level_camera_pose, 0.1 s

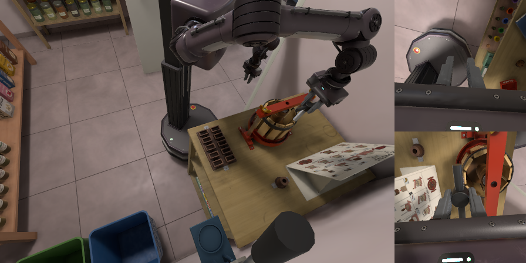R 440 511 400, 0 100 -1, -38 1 93, 27. L 378 845 854, 0 100 0, 53 0 -85, 22. Base. Camera 1618, 6 87 48, 100 -6 0
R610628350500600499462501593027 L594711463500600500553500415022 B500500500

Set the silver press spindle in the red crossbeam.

R609621363500600500462500593000
